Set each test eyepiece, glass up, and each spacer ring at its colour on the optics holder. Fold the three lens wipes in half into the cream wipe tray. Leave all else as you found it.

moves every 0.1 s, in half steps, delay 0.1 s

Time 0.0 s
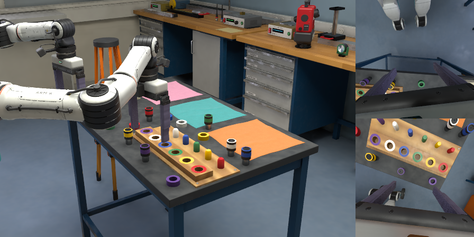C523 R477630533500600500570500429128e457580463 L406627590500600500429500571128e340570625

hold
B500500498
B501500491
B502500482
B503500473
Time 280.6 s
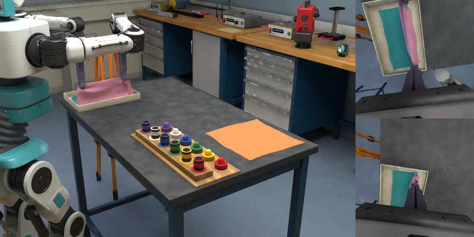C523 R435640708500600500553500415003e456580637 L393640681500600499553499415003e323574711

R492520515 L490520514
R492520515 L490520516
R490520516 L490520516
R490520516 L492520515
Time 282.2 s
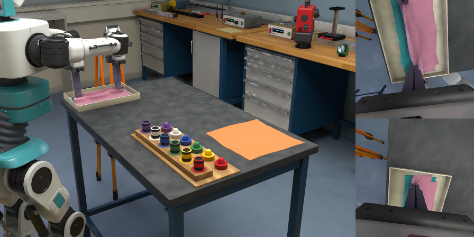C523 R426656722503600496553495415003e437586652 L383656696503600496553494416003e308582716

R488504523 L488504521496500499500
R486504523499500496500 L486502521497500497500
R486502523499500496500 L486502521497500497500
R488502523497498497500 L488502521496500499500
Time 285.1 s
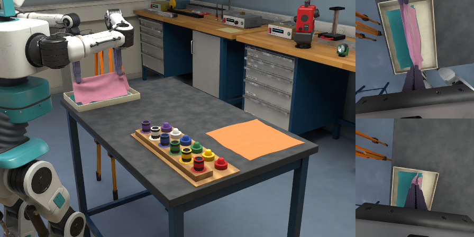C523 R429635718501600499553499415003e447576646 L387635691501600500553499415003e315570714

R502472499 L502472499
R497470505 L497470505
R494470513 L492470513501500502500
R489472518 L489472518
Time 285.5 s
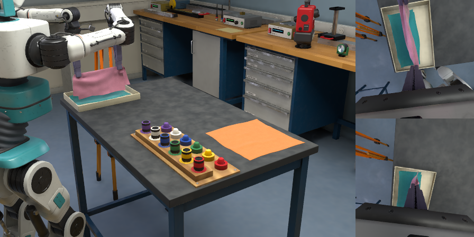C523 R429628718500600500553500415003e446573647 L387628692501600500553499415003e315567713

R488480521 L487480519
R486490521 L486490521
R485498526 L485498526
R484502528 L484502528
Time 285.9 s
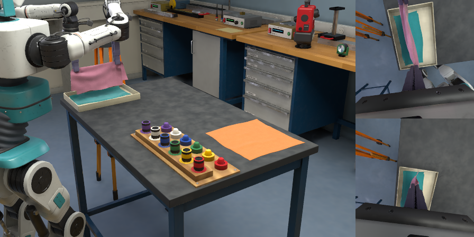C523 R426625723500600500553500415003e439570651 L384625696500600500553500415003e311566714

R484504528 L482504529
R484504528 L481504527
R484506528 L483506526
R483512526 L485512526e480500504
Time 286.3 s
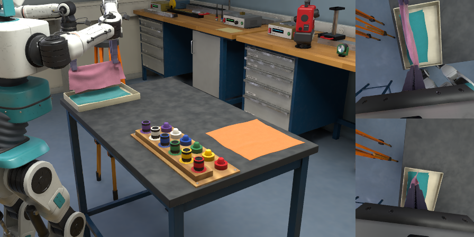C523 R422626729500600499553500415003e429570656 L380625702500600500553500415003e306567716

R486518523 L486518523
R489524518 L488522516
R496526508 L497526505
R505526496 L504528494
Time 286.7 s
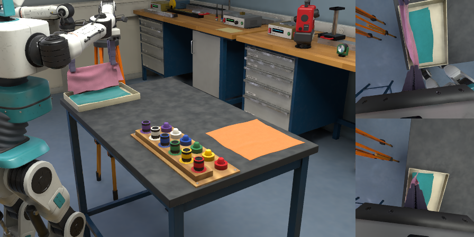C523 R419630733500600499553500415003e423572659 L377630707500600500553500415003e303569716

R510526486 L510526484
R511526482 L511526482
R511526482 L511526482
R512526484 L511524482
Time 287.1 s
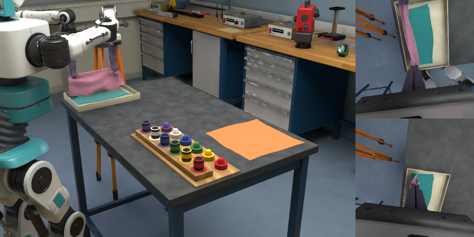C523 R422636730500600500553500415003e431575656 L379636704500600500553500415003e306571716

R512524484 L511522482
R511524482 L511524482
R510524480 L511524482
R511522482 L511522482
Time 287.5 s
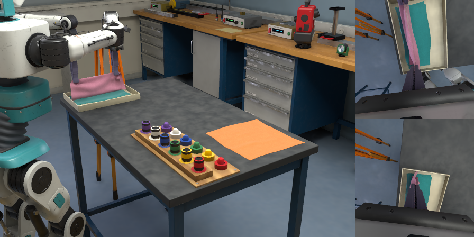C523 R424641726500600500553500415003e438579652 L382641700500600500553500415003e309574716

R513522481 L513522481
R512522479 L512522479
R512522479 L512522479
R513522481503498501500 L510522480
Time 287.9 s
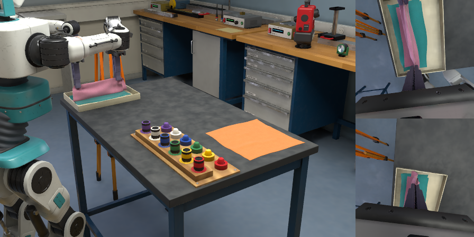C523 R427646722500600500553500415003e444582648 L385646695500600500553500415003e313576715

R513524481505500503500 L512522479503500501500
R512524479505500503500 L513522481505500503500
R512522479505500503500 L514522479505500503500
R512520479505500503500 L512520479505498503500
